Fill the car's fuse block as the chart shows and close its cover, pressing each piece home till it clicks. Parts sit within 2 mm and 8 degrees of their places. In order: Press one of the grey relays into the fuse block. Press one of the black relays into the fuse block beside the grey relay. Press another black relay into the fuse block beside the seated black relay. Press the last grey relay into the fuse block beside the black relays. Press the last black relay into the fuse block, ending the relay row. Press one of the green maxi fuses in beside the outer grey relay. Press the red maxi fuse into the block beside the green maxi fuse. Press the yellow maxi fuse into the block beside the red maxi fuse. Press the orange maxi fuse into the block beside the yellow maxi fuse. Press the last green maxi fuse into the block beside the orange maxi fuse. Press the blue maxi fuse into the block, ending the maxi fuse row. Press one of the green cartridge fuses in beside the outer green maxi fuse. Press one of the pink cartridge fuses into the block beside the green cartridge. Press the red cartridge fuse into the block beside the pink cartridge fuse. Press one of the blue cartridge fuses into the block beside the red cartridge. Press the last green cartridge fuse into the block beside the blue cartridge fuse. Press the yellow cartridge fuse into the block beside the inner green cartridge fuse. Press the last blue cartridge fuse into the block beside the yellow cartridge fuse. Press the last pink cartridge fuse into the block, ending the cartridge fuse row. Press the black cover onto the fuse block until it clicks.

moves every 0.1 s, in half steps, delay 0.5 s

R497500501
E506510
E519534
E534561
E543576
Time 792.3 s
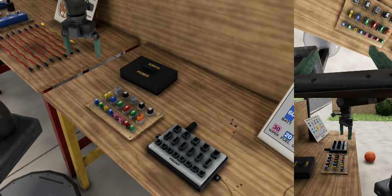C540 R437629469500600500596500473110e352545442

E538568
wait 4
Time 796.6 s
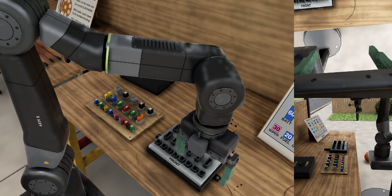C540 R529629342500600500572500431110e442545358

E537459
E564429
E580411
E577415
E555439
hold
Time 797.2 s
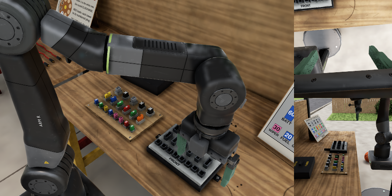C540 R530629341500600500572500431110e442545358

hold
hold
hold
hold
hold
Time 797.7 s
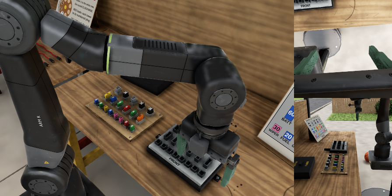C540 R530629341500600500572500431110e442545358

R484500523
R464502548
R447502573
R439504584
R434504591
R432504591
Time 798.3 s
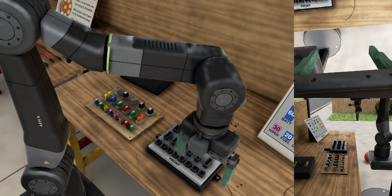C540 R530629342500600500572500431110e442545358

R432506591
R433506593
R435506594
R434504591
R434504591
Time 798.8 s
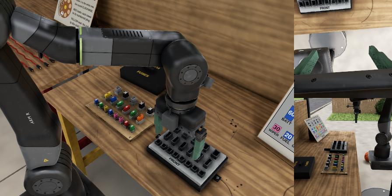C540 R515630362500600499572500431110e428544357

R433506593
R435506594
R435504594
R433504593
R433506593
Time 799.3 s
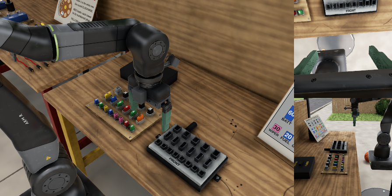C540 R498632386500600499572499431110e418545349

R435506594
R435506594
R435506594
R435506594
R435504594
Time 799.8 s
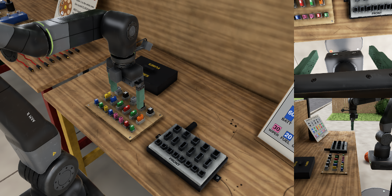C540 R480633410501600499572499431110e422546344

R436504589
R445504576
R459504559
R479502534
R492500512
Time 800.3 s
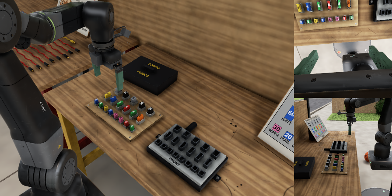C540 R463635434501600499572499431110e430544353

hold
hold
hold
hold
R515512510500500500460
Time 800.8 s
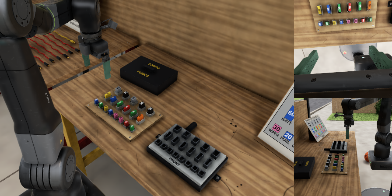C540 R452636450500600499572499431110e431545366

R530528523500500500460
R546546539500500500460
R555554548500500500460
R561560549500500500460
R561562549501500498460
R559562548501500498464
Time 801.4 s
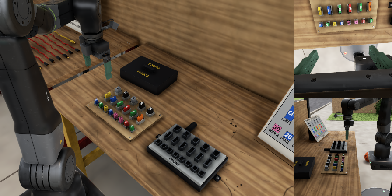C540 R454637451500600500572500431110e431545367

R557566547
R554572542
R547576538
R536582530
R527586521503502499500
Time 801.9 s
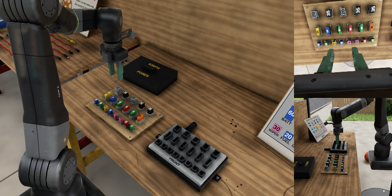C540 R469653464500600499572500431027e436549387

R515576510
R506556502
R501528498
hold
hold
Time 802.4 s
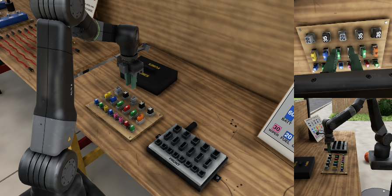C540 R481673474500600499572500431024e445558408

hold
hold
hold
R498498496
hold
hold
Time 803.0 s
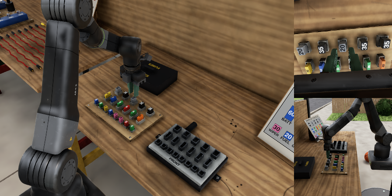C540 R482683475500600500572500430024e448563415

hold
R498510499
R498524499
R498530499
R499528497
R499524497
R499516497
R501506498
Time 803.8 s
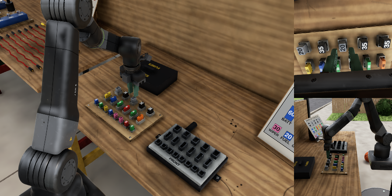C540 R482684475500600500572500430024e448563416

hold
hold
R499498497500500500476
hold
hold
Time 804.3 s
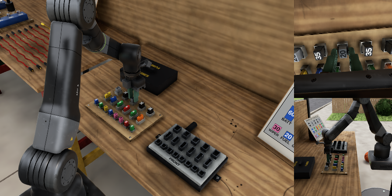C540 R482691475500600500572500430024e449566420

hold
R498496499
R498478499
R503456495
R519438479
R536434459
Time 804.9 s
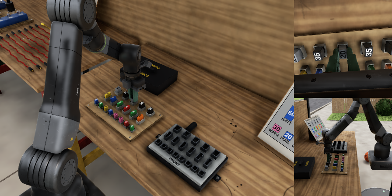C540 R482691475500600500572500430015e449566420

R555450438
R570472424
R578490420
R577496417
R577498417
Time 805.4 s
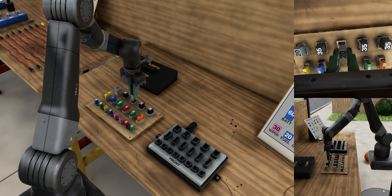C540 R483684474500600500572500430015e448562415

R575498416
R576498419
R576498419
R576500419
R576500419
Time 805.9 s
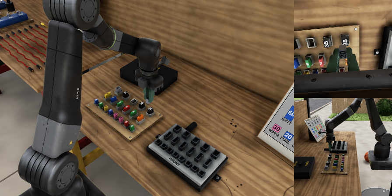C540 R501677455499600500572501430015e455557403

R576498419
R576498419
R574498418
R574500418
R576498419
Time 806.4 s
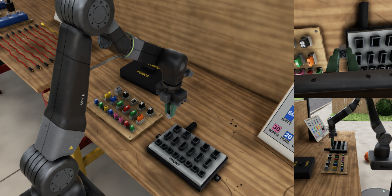C540 R522677434499600501572501430015e465557395

R575498420498498499500
R561498433
R545498449
R525498471
hold
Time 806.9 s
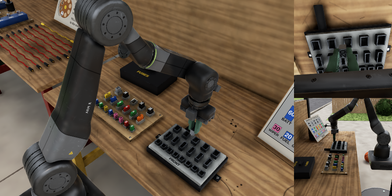C540 R542677412499600501572501430015e476559387

R497498501
hold
hold
hold
R496498502
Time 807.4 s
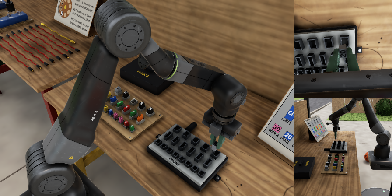C540 R557677397499600500572500431015e485562382

hold
hold
hold
R502506501
R506514502501502498500
R509520501
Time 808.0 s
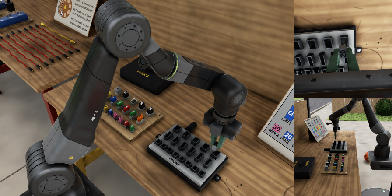C540 R557677397500600500572500431015e485562382

R506520499
R502518501
R499516502
R497518501
R497522498
R498522499
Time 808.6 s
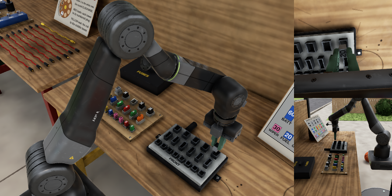C540 R558679397500600500572500430015e487563383

R498526499
R498524499
hold
R497512501
R497504501
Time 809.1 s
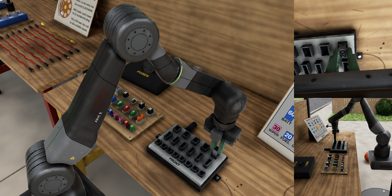C540 R559684398500600500572500430015e489565384

R497502501
hold
hold
R498508499
R498516499
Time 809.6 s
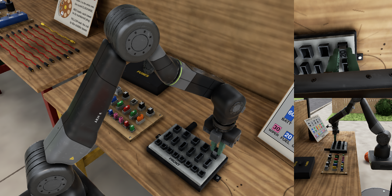C540 R559685397501600501572500430015e490566384

R498522499
R500528500
R499530502
R499528502
R498516499
R498504499
R498502499
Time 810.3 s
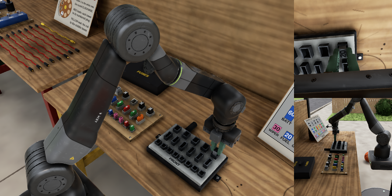C540 R559685397501600501572500430015e490566384

hold
hold
R497496501
R497494501
R497492501
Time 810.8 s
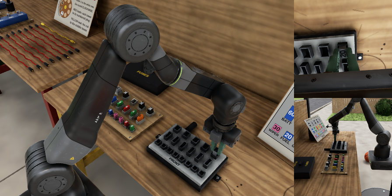C540 R559685397501600501572500430015e490566384

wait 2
R498492499500500500510
R498492499500500500509
hold
R497496501
R497490501
R497470501
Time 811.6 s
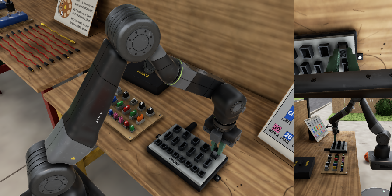C540 R559685397500600500572500430015e489566384

R483462515
R456474542
R436488565
R424496574
R422498577
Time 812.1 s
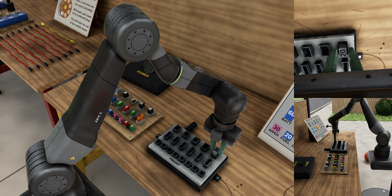C540 R559683398500600500572500430024e489565384

R420498576
R422498577
R422498577
R422498577
R421500575
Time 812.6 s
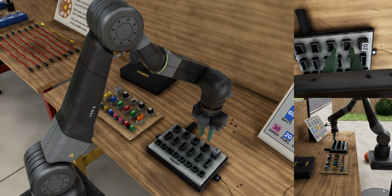C540 R548678409500600500572500430024e479560387

R423500576
R424500578
R422504577
R424514574
R437526563
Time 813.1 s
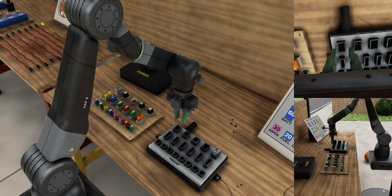C540 R527678430501600500572499430024e467558394

R458538544
R478534521
R491516506
hold
R499498497
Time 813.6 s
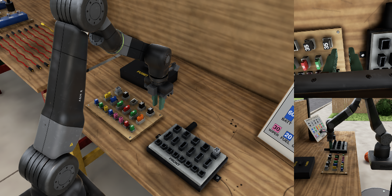C540 R507679451501600500572499430024e458558403

hold
hold
hold
R501500496
hold
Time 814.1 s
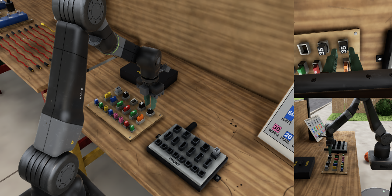C540 R501685457500600500572500430024e457561409

hold
hold
R499512497
R499526497
R498528499
R498520499
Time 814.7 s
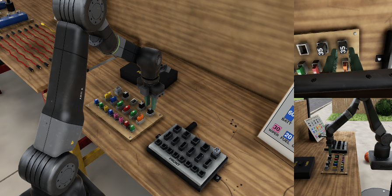C540 R501686457500600500572500430024e457561409

R499510497
R499504497
hold
R498498499500500500476
hold
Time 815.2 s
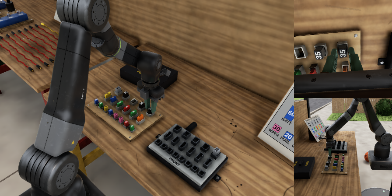C540 R501691457500600500572500430024e459563411

hold
hold
hold
hold
R499496497
R499476497
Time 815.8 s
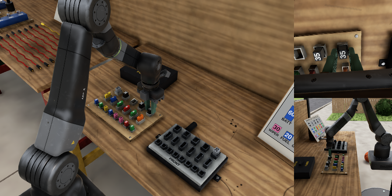C540 R501692457500600500572500430024e459563412

R502456494
R518440478
R537438460
R557454439
R569476426
R576490419
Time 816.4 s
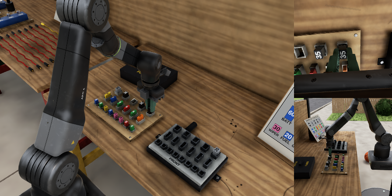C540 R501688457500600500572500430015e459563411

R577496417
R576498419
R576498419
R576500419
R576500419
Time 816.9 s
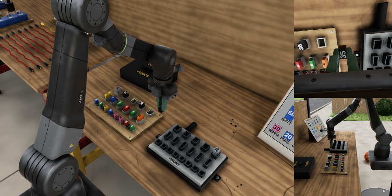C540 R514677443500600500572500430015e460557399

R574502418
R572502421
R560510435
R543516452
R523512474
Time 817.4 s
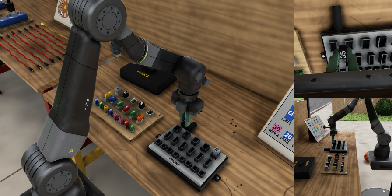C540 R535677422500600500572501430015e471558392

hold
hold
hold
hold
hold
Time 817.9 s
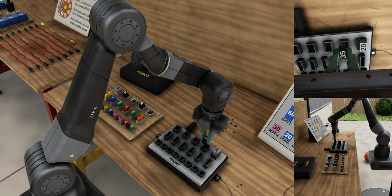C540 R551680405500600500572500430015e482561386

R497498501
R494498501
hold
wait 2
R500508500
R500518500
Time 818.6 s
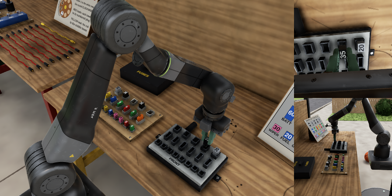C540 R551680405500600500572500430015e482562386

R500524500
R498524499
R498524499
R498522499
R498522499
hold
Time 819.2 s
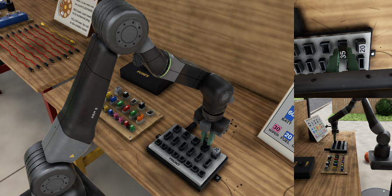C540 R551682405500600500572500430015e483563387

R498504499
R498494499
R498492499
hold
hold
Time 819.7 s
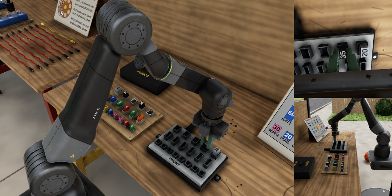C540 R551686405500600500572500430015e485564388

R498492499500500500510
R498492499500500500509
hold
hold
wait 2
R497490501
